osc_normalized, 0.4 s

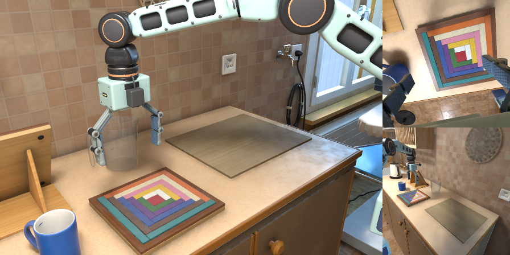R 584 352 163, 1 1 -100, -15 -99 -1, 138. Base. Camera 38 783 513, 59 -71 -39, -77 -64 -1

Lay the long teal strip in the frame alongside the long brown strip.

done
